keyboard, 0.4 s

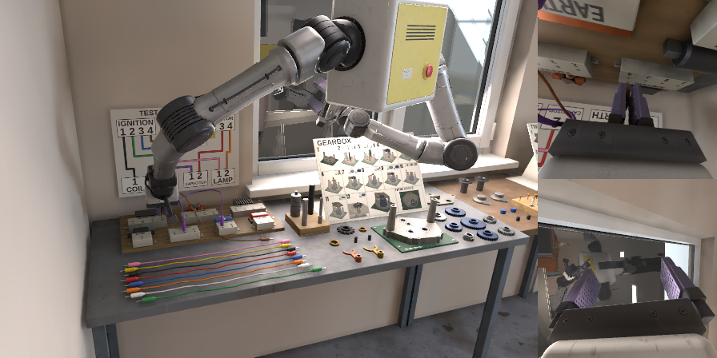R 165 226 1446, -75 -48 46, 10 -76 -64, 94. L -329 574 1245, -18 83 52, -94 0 -33, 9. Base. Camera 1411, 1 35 94, 100 -3 0

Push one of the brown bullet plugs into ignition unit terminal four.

L> f9 x9
